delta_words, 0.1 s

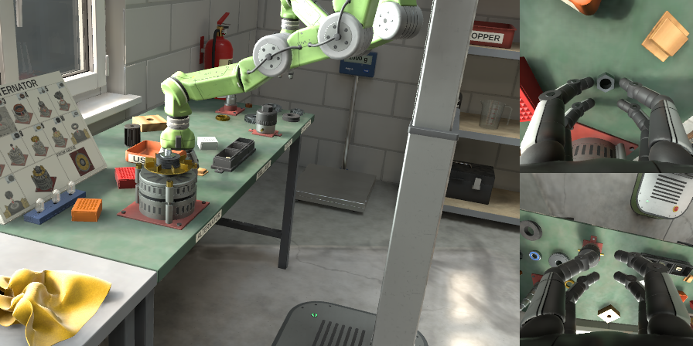R 119 372 1956, 0 100 0, -9 0 -100, 23, tips 18 -19 146, 18 20 147, -18 19 146, -18 -19 147. L -186 599 1484, 0 100 0, 98 0 17, 35, tips 18 26 147, 18 -26 146, -18 -26 147, -18 26 146. Base. Camera 614, 3 36 93, 100 -8 0

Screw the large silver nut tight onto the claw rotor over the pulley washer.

R right 0 tipaway 0 open 1t500500500i500500500m500499500r500500500 L right 0 close 8t500494500i500505500m500505500r500496500 B500500500
